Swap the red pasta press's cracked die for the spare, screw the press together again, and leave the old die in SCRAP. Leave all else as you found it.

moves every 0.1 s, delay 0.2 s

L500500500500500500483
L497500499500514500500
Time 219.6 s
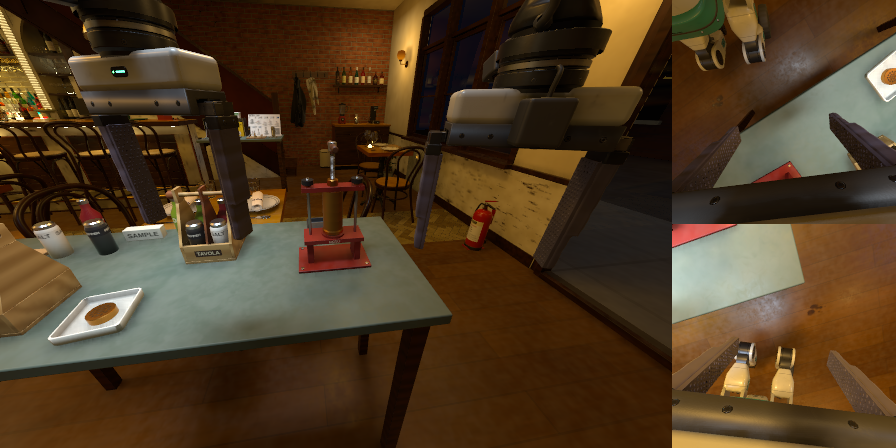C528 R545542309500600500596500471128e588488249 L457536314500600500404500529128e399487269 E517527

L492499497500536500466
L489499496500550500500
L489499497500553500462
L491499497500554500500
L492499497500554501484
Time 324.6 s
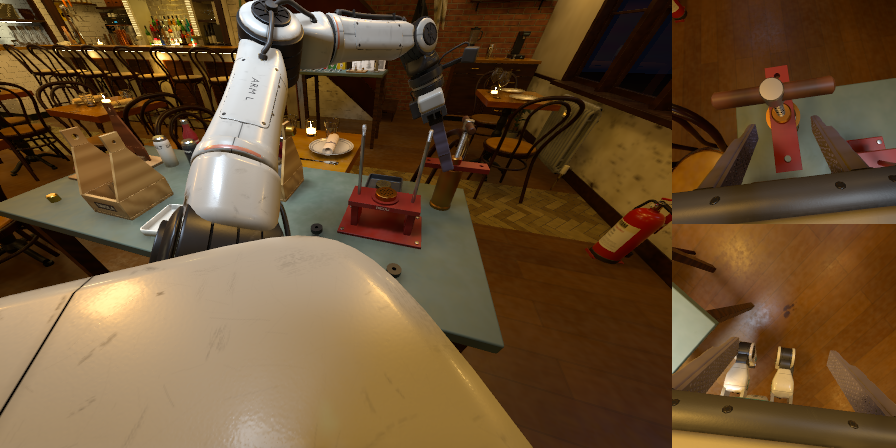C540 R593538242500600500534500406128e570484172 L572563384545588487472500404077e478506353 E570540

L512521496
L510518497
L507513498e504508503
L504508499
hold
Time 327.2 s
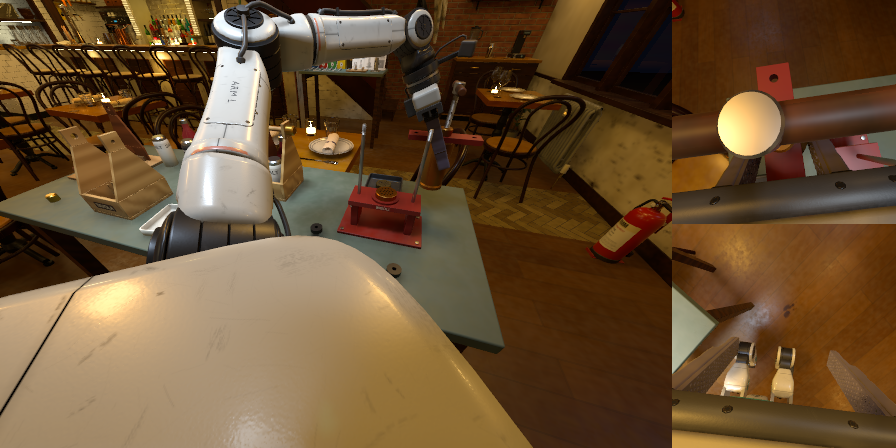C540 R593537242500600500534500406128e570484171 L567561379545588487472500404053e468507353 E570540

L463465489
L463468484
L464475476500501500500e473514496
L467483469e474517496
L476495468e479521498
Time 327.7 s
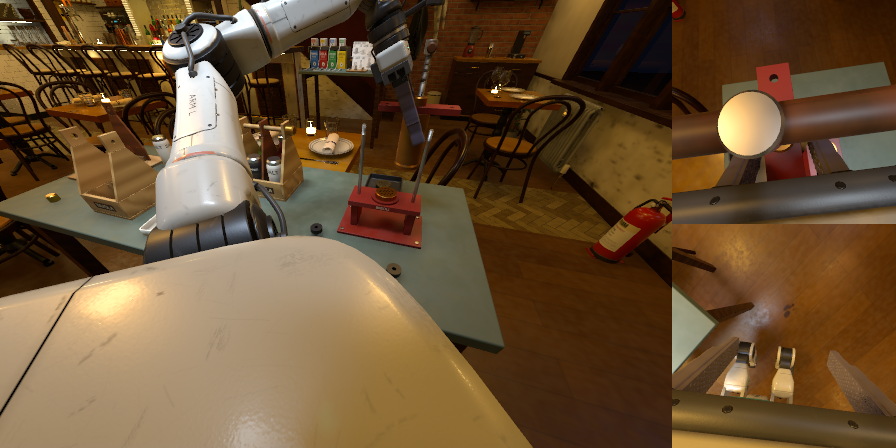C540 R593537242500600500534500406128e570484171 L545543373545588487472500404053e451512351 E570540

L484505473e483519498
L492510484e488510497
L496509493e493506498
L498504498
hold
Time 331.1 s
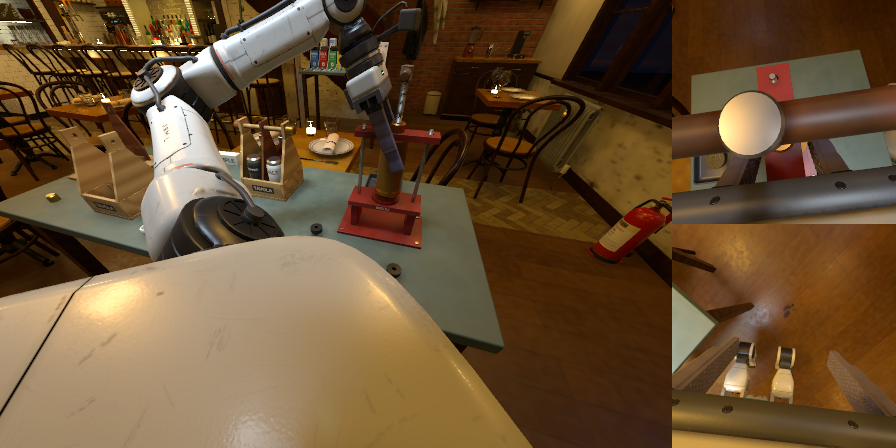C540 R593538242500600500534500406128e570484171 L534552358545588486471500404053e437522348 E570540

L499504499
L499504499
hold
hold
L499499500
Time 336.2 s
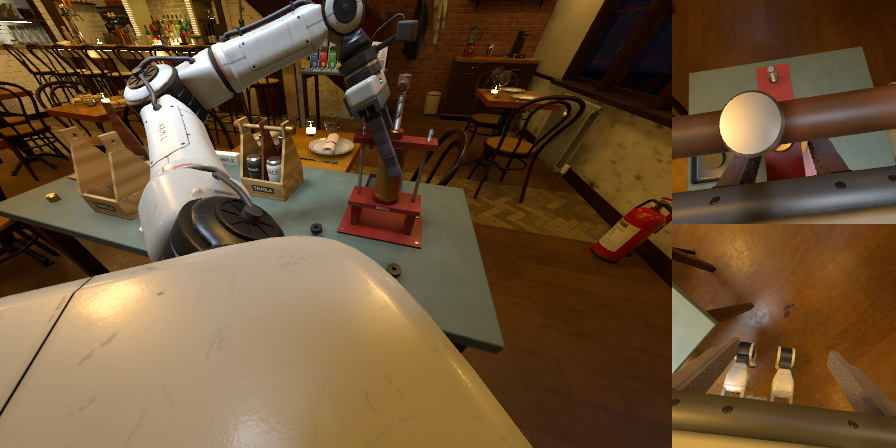C540 R593538242500600500534500406128e570484171 L533555359545588486471500404053e436522347 E570540

L500500499500501500523
hold
hold
hold
hold
hold
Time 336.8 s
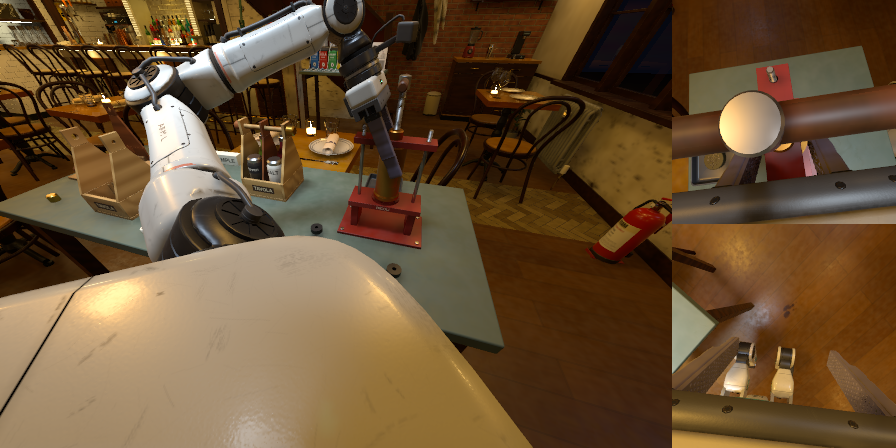C540 R593538242500600500534500406128e570484172 L534555359545588487471500404053e436522348 E570540

hold
hold
L496494501
L490482503
L484470505502502500500
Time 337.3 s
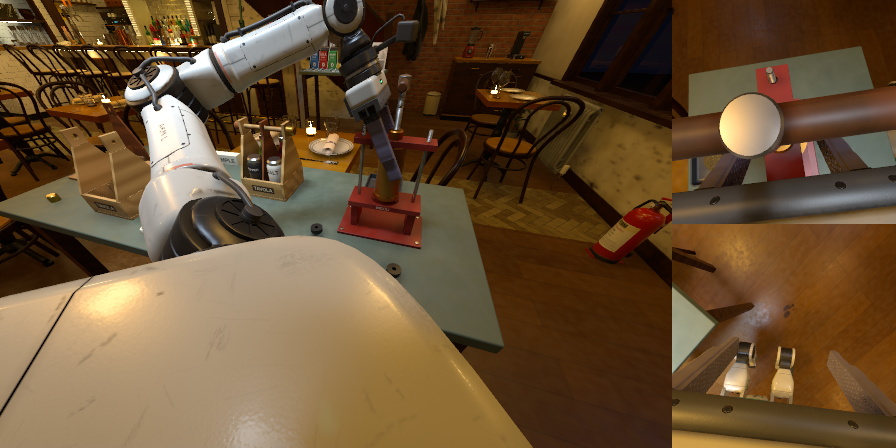C540 R593538242500600500534500406128e570484172 L534555359545588486471500404076e436522348 E570540

L479463506504508501500
L470463508509518502495e502490498
L459467511515530502500e493476487
L452477511519538503491e487479483
L448494510520543504500e483490483
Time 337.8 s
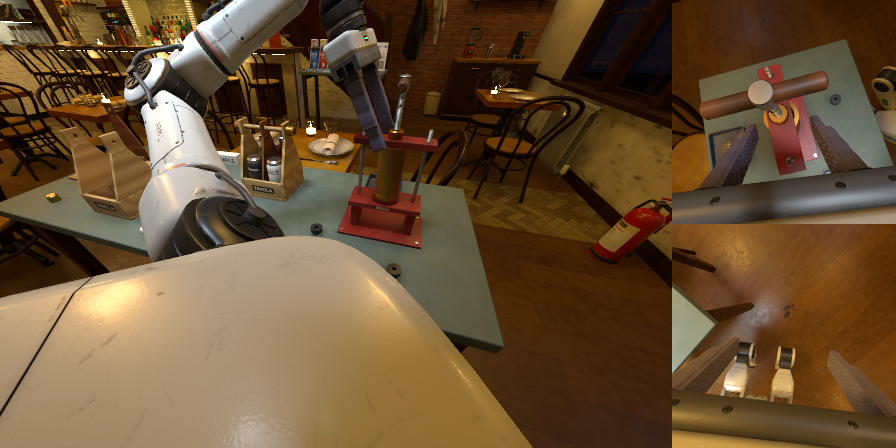C540 R593538242500600500534500406128e570484172 L523540362542590487458507410076e436519347 E570540

L450512507518546505486e478493479
L456527502517548505500e474492473
L466538495516549506496e475490470
L477544489515550507500e481499479
L486548484513550507495e487515493
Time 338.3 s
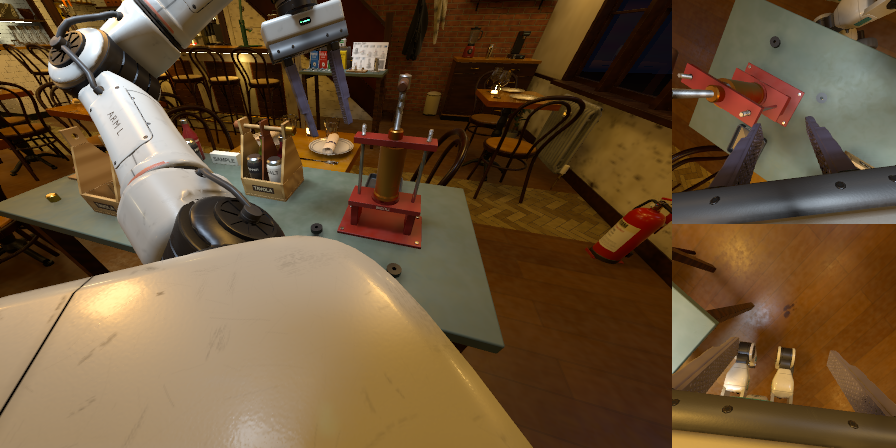C540 R593537242500600500534500406128e570484172 L497539366527596491406524475062e425513335 E570540

L492551481510550507500e491522501
L496552481508549508496
L498553484506546508500
L498549489504537506500
L498538494502524504500
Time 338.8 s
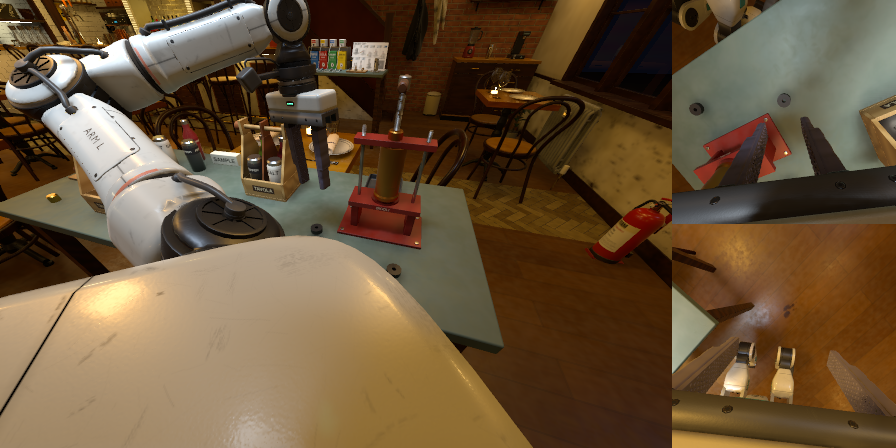C540 R593538242500600500534500406128e570484172 L489567357508600497426508566049e417520330 E570540

L499524498501513503500
L500511500500505501500
L500502500500501500500
hold
hold
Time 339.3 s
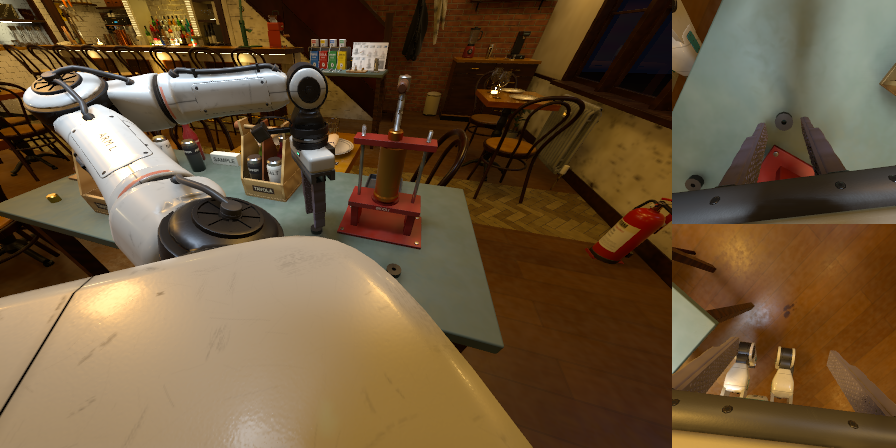C540 R593538242500600500534500406128e570484172 L489585354500600500459500591049e417522332 E570540

hold
hold
L500501502
hold
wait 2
L501509499500500500497
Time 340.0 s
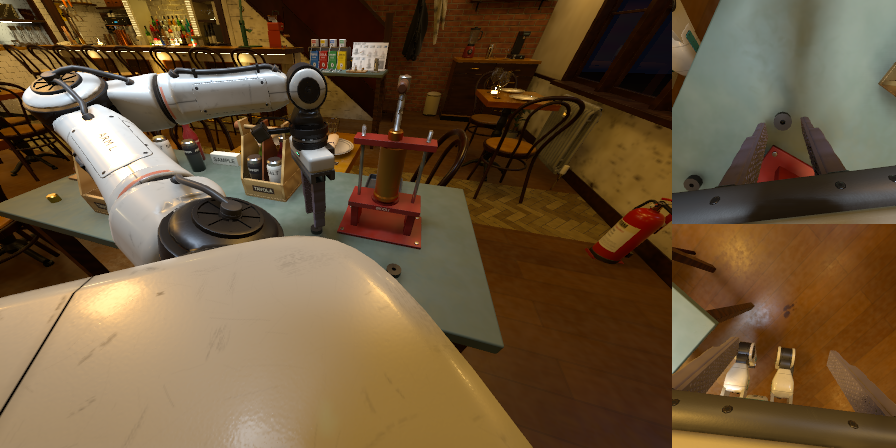C540 R593538242500600500534500406128e570484172 L489585355500600500459500591049e417522332 E570540

L502518499500500500496
L501520499
L500516500
L500512500
L500508500
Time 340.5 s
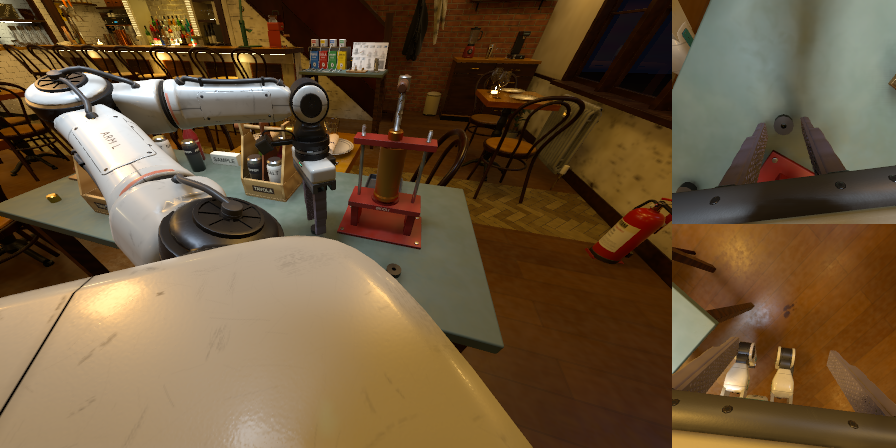C540 R593538242500600500534500406128e570484172 L489591354500600500459500591049e418522332 E570540

hold
L500501500
L500500500500500500460
L500500500500500500460
L500500500500500500471
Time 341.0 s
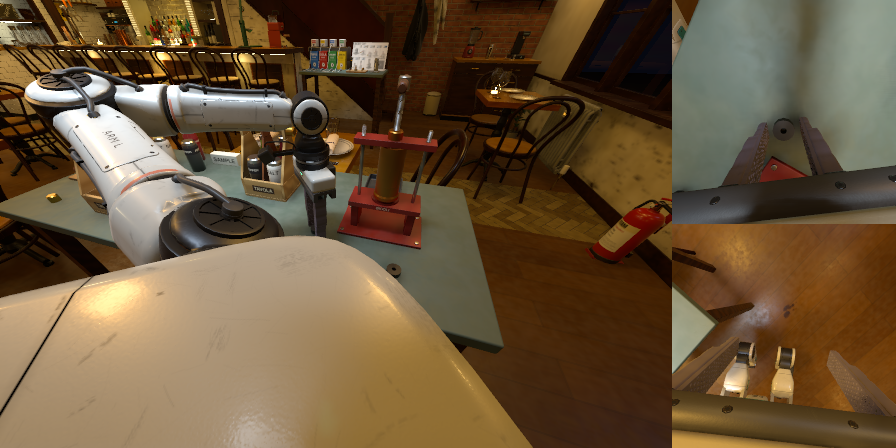C540 R593538242500600500534500406128e570484172 L489595354500600500459500591045e418522332 E570540

hold
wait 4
L500486500500495500500e499504500
L500472500500489500500e500502500
L502459502500476500500
L504451503500463500500
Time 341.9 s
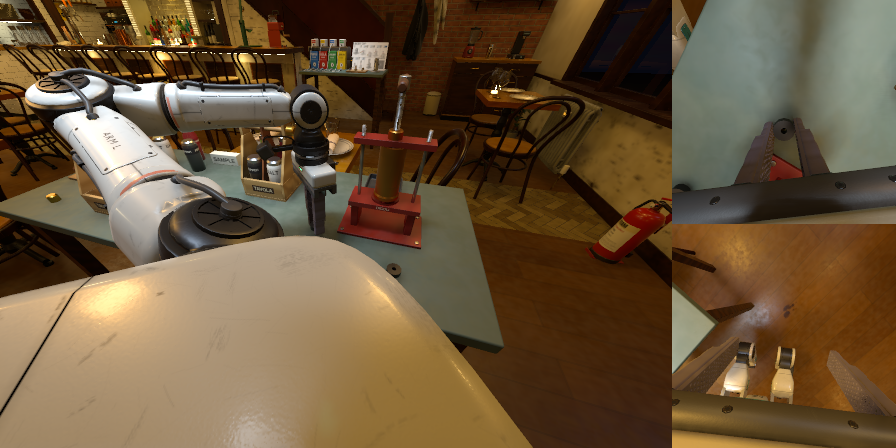C540 R593538242500600500534500406128e570484172 L489590354500600500454500589029e417523332 E570540

L505449503500455500500
L506451502499451500500
L507453502499449500500
L507455502499449501500e514461492
L508456503500449500500e515452483
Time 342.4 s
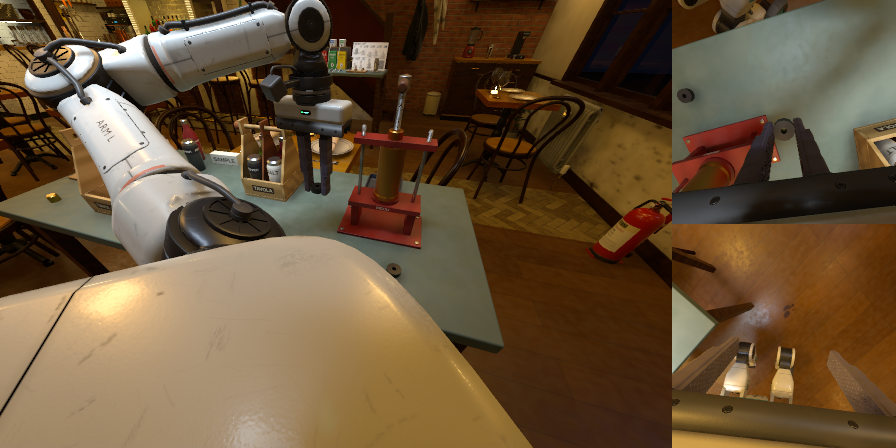C540 R593538242500600500534500406128e570484172 L492564356500600500405500531029e421516334 E570540

L510456503501450500500e517458484
L512457504500450500500e520463486
L515458506500450499500e524467491
L522460509500451500500e529474499
L529466511500453500500e535480506
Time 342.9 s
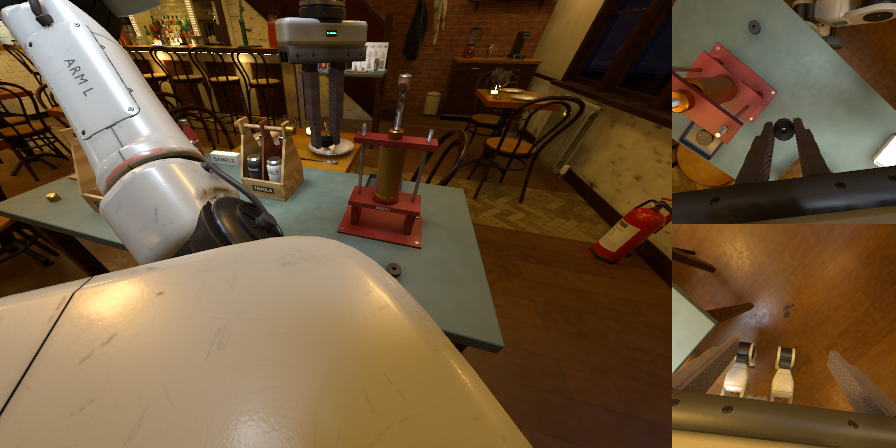C540 R593537242500600500534500406128e570484172 L497539357499600500420499439029e431494327 E570540

L534484514500458500500e536484508
L534500515501466500500e531492511
L523511511501478499500e517500510
L511515506500489499500e504503506
L503509502500495499500e499502503
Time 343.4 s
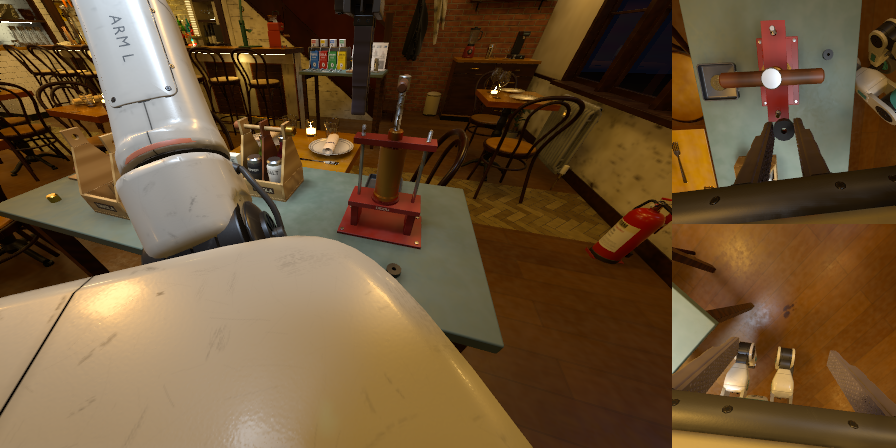C540 R593538242500600500534500406128e570484172 L513529364499600500485499401029e449484330 E570540

hold
L500501500
hold
hold
hold
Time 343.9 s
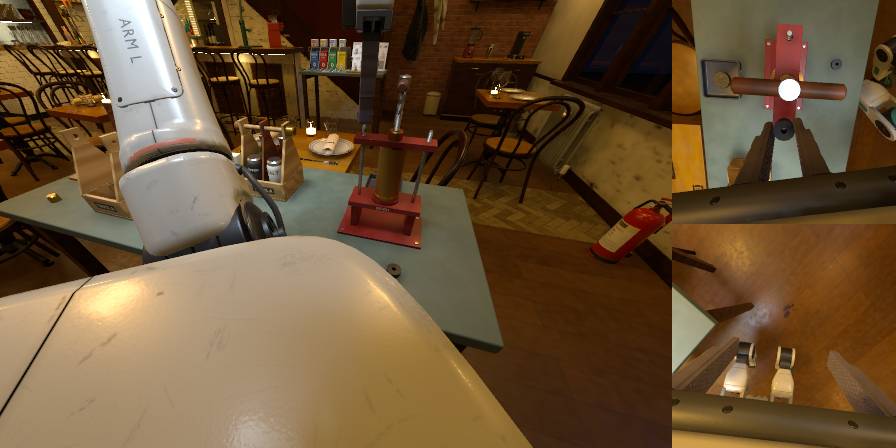C540 R593538242500600500534500406128e570484172 L515533365500600500492500400029e450485331 E570540

L500502500
L500504500
L500505500
L500506500500499500500
L500507500500492500500
L500507500500485500500
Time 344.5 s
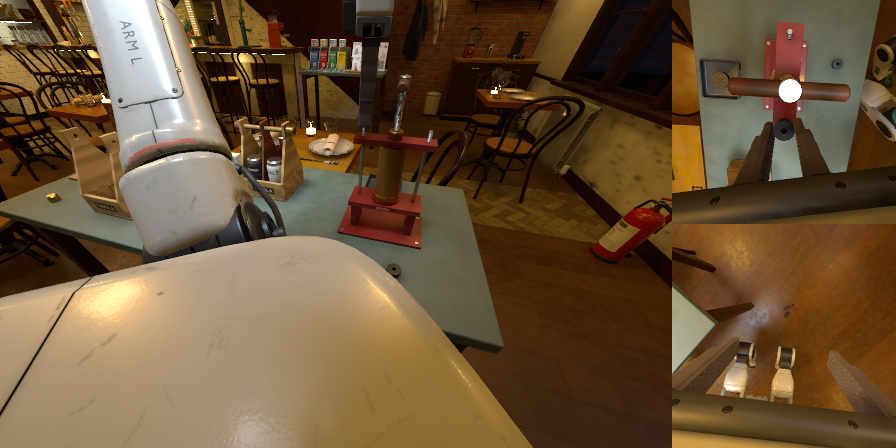C540 R593538242500600500534500406128e570484172 L515534365500600500492500400029e450485332 E570540

L500506500500482500500
L500505500500482500500
L500504500500489500500
L500502500
hold
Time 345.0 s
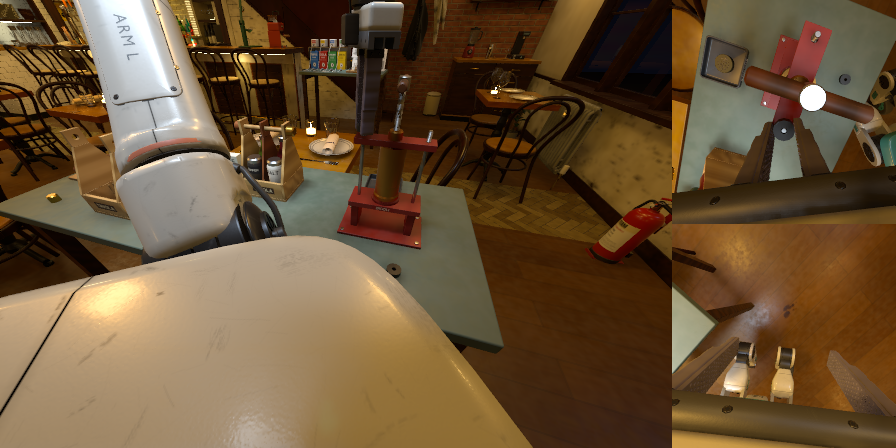C540 R593538242500600500534500406128e570484172 L515538365500600500519500402029e450484330 E570540

hold
L500502500500524500500
L500502500500549500500
L500502500500559500500
L500502500500560500500
L500502500500560500500e499515513
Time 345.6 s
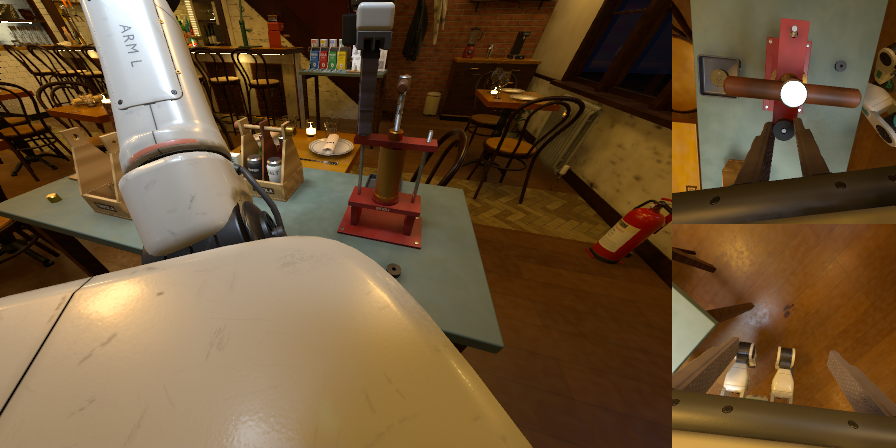C540 R593538242500600500534500406128e570484172 L515538365500600500485500401028e449487333 E570540

L500502500500560500500e500506505
L500502500500560500500e499503502
L500502500500560500500e499501500
L500502500500560500500e499500499
L500502500500560500500e499502501
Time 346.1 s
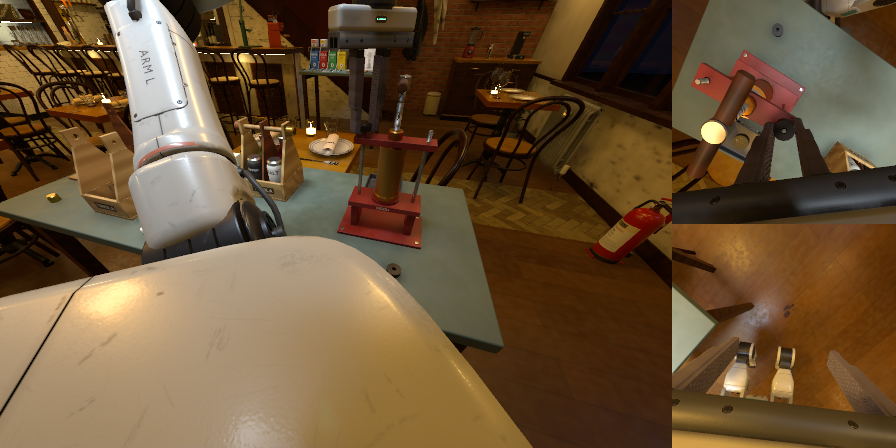C540 R593538242500600500534500406128e570484172 L515538365500600500408500460028e448493339 E570540

L499502500499560500500e499503502
L499502500499560500500e499502501
L499502500499560500500e499500499
L499502500499560500500e499501501
L499502500499560500500e499502502
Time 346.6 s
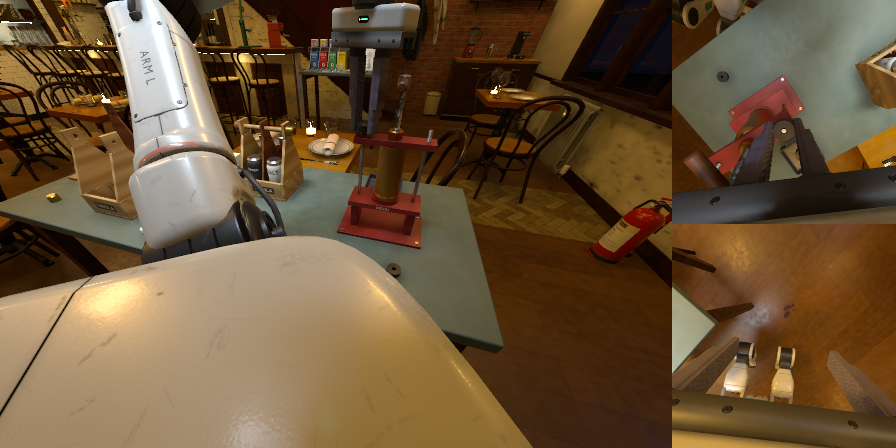C540 R593538242500600500534500406128e570484172 L515538365500600500432500574028e448493339 E570540

L499502500499560500500e500501501
L499502500499560500500e500501500
L499502500499559500500e500503502
L499502500499559500500e500502502
L499502500499560500500e500500500
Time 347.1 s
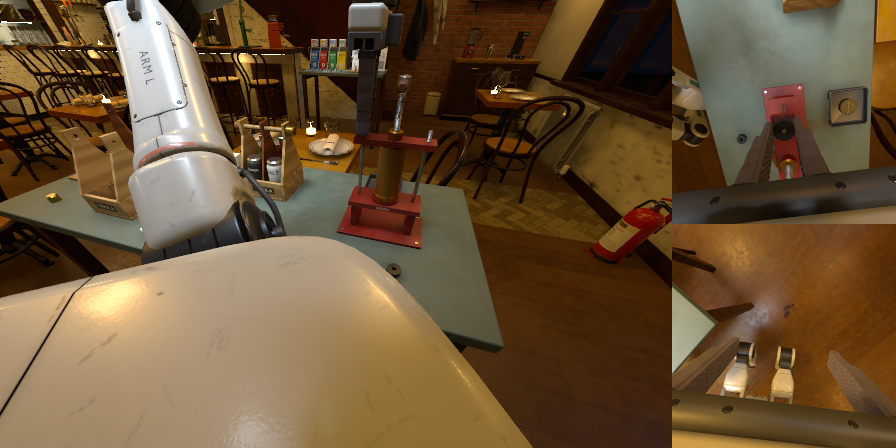C540 R593538242500600500534500406128e570484172 L515538365500600500526500596028e448493339 E570540

L499502500500560500500e500500500
L499502500500560500500e500499499
L499502500500560500500e500502501
L499502500500560500500e500503502
L500502500500560500500e500509508
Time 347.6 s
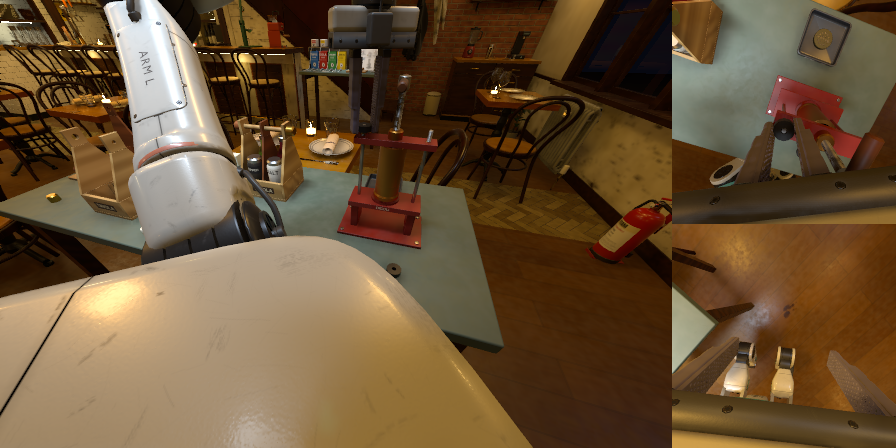C540 R593538242500600500534500406128e570484172 L515538365500600500600500507028e448493339 E570540

L500502500500556500510
L500502500499535500500
L500502500499513500500
L500502500500503500500
hold
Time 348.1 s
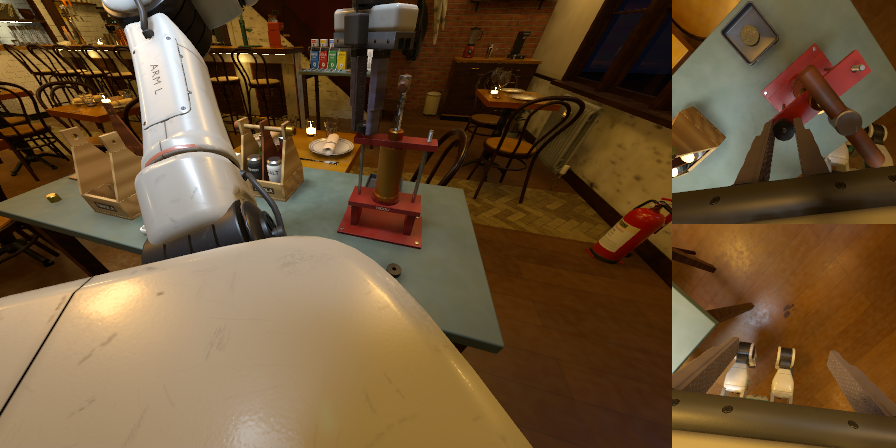C540 R593538242500600500534500406128e570484172 L515538365500600500563500423028e448498343 E570540

hold
L500500500500476500500e499490492
L500500500500452500500
L499499500500444500500e499481484
L500499500500443500500
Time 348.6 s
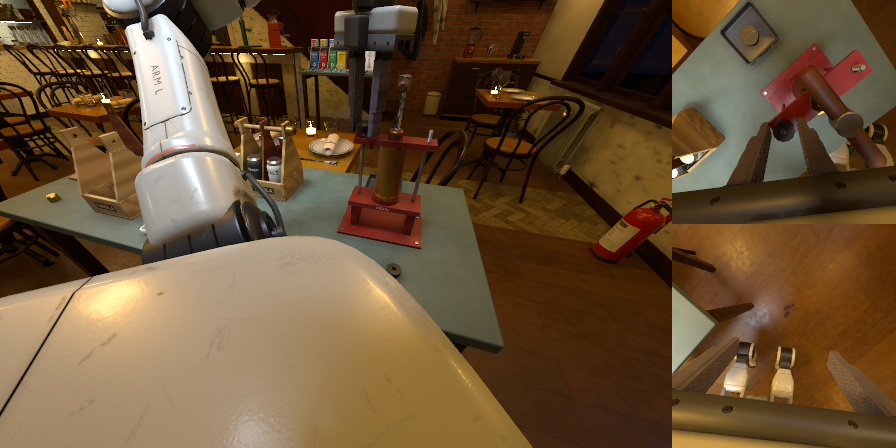C540 R593538242500600500534500406128e570484172 L515539364500600500572500431038e448497342 E570540

L500499500500443500500e503479481
L500500500500443500500e502487488
L500500500500443500500e501497497
L500500500500443501500e501498499
L500500500500443501500e501498499
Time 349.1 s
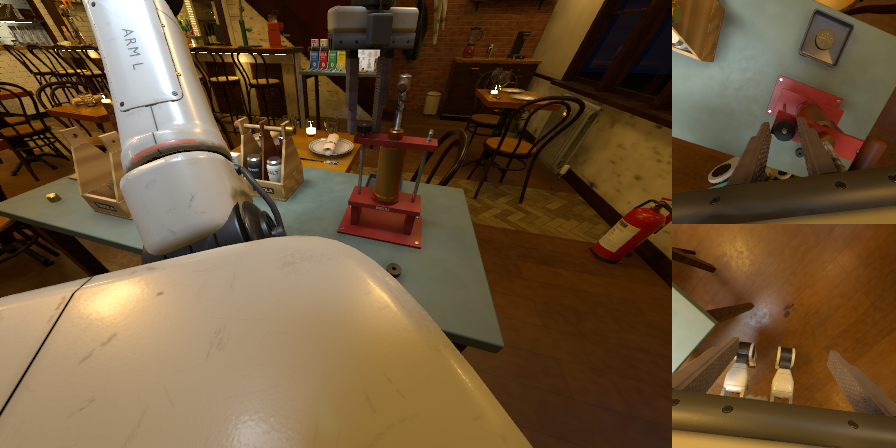C540 R593538242500600500534500406128e570484172 L515538365500600500595500531038e448487333 E570540

L500500500500443500500e500500500
L500500500500443500500e499502501
L500500500500444500500e500502502
L500500500500444501500e500500500
L499500500500443501500e501499499
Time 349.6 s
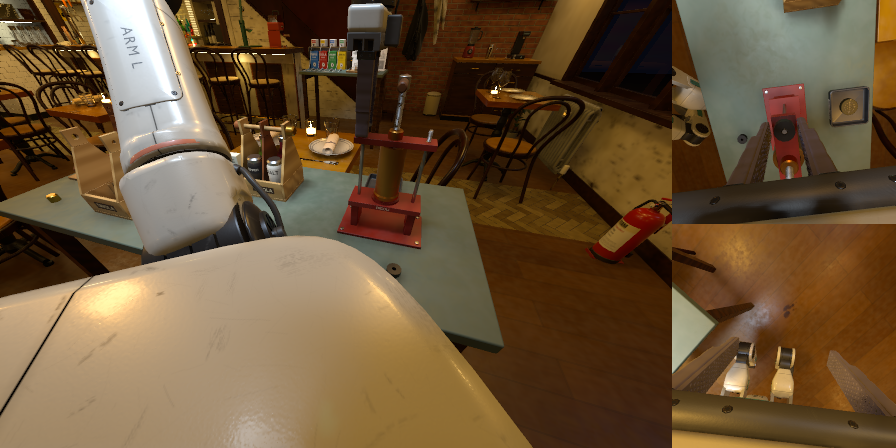C540 R593538242500600500534500406128e570484172 L515538364500600500527500596038e448487333 E570540

L500500500500443500500e500499499
L500500500500443500500e499500500
L500500500500443500500e500500500
L500500500500443500500e500501501
L500500500500443500500e500501501
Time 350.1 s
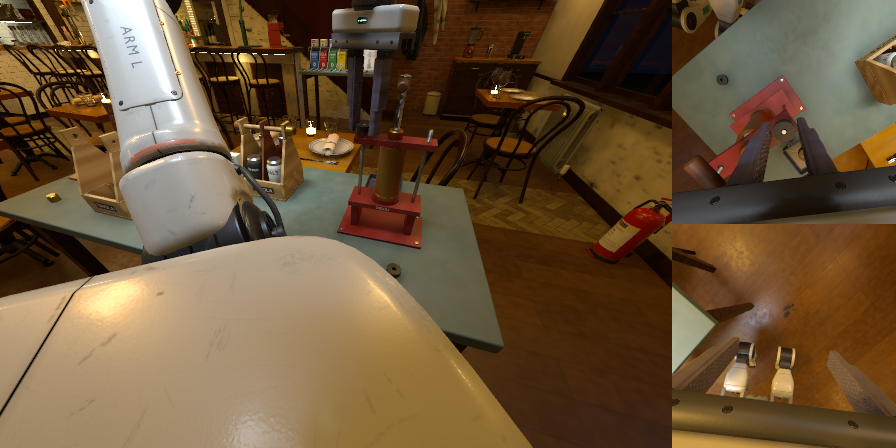C540 R593538242500600500534500406128e570484172 L515538364500600500420500560038e449487333 E570540

L500499500500443500500e500501501
L500500500500443500500e500499499
L500500500500443500500e500499499
L500500500500443500500e500501501
L500500500500443500500e500502502
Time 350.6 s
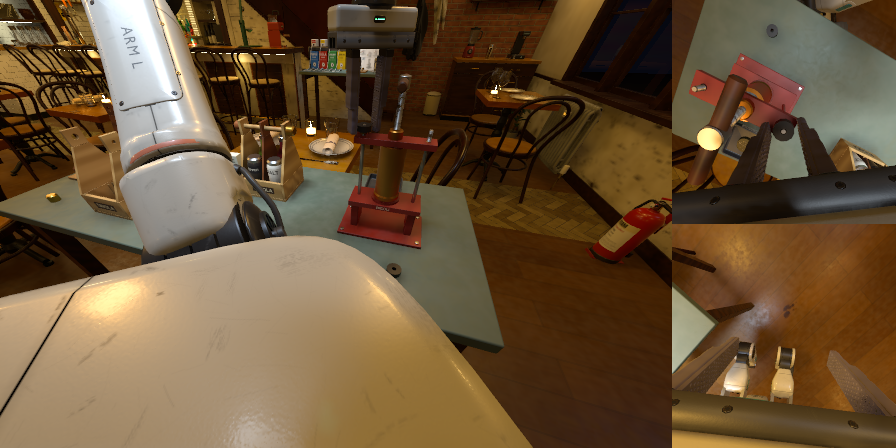C540 R593538242500600500534500406128e570484172 L515538364500600500410500457038e449487333 E570540

L500500500500443500500e501497497
L500499500500447500462
L500499499500467500500
hold
hold
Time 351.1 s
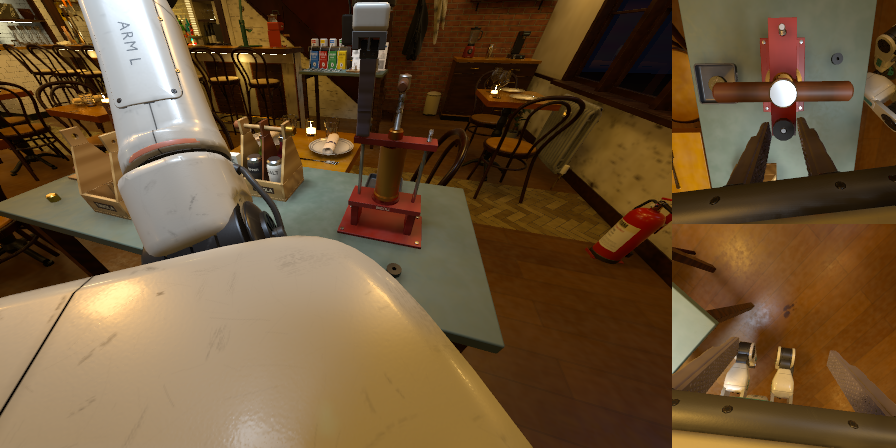C540 R593537242500600500534500406128e570484172 L515538364500600500494500400038e449484331 E570540

hold
hold
L500501499500525500500
L500501499499549500500
L500501499499558500500
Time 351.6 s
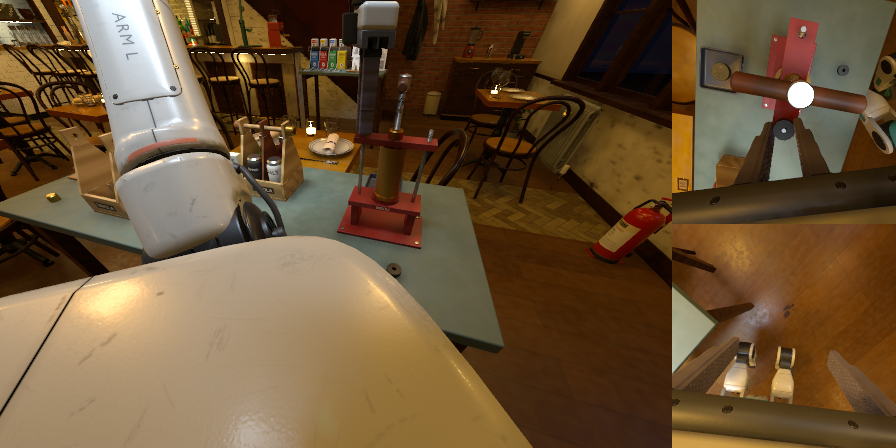C540 R593537242500600500534500406128e570484172 L515538365500600500499500400029e450483330 E570540

L500501499499559499500
L500501499499558500500e498512511
L500501499499558500500e499502502
L500501498499559500500e499502501
L499501498499559500500e500503501
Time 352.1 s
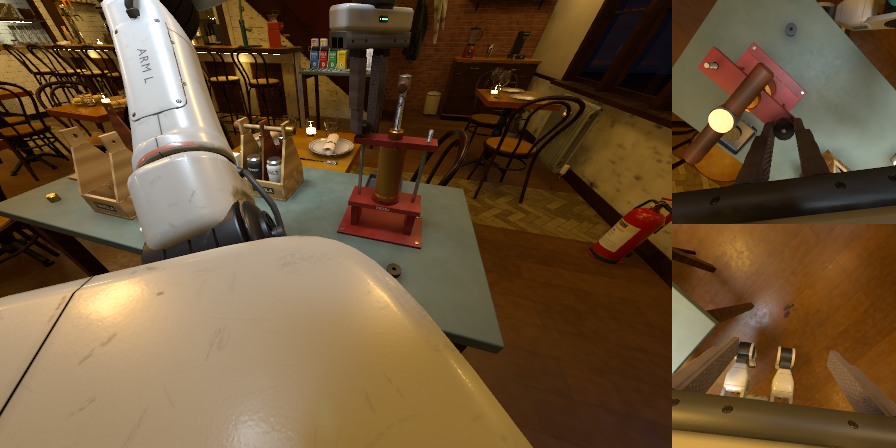C540 R593538242500600500534500406128e570484172 L515538365500600500412500453029e448493338 E570540

L499501498499559500500e499501500
L499501498499558500500e499499499
L499501498499558500500e499502501
L499501498499559500500e499502501
L499501498499559500500e499500500
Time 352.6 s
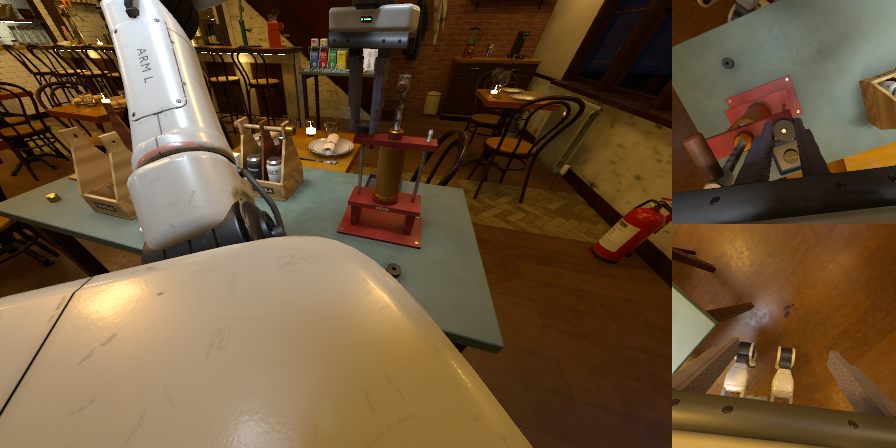C540 R593538242500600500534500406128e570484172 L515538365500600500412500548029e448492338 E570540

L498501499499559500500e499500500
L498501499499559500500e499503502
L498501499499558500500e499503502
L498501499499558500500e500500499
L498501499500559500500e500499499
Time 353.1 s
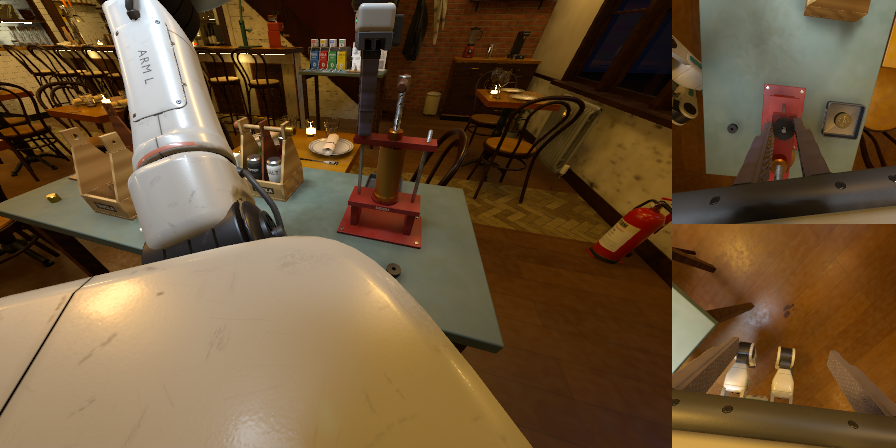C540 R593538242500600500534500406128e570484172 L515538365500600500514500599029e448493339 E570540

L498501499500559500500e500503503
L498501500499558500500e500502502
L499501500500558500500e500499499
L499501500500558500500e500499499
L499501500500559500500e500503502
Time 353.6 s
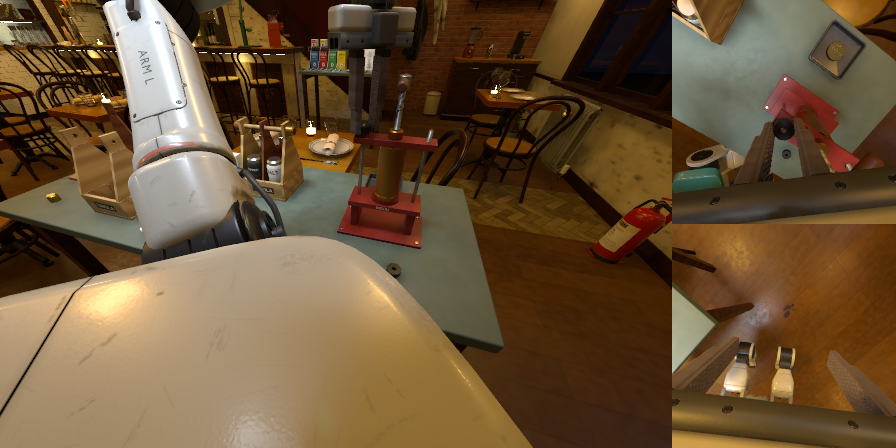C540 R593538242500600500534500406128e570484172 L515538364500600500594500533029e448493339 E570540

L499501500500559500500e499503503
L499501500500558500500e500508507
L499501500500553500510
L499501500500533500500
hold
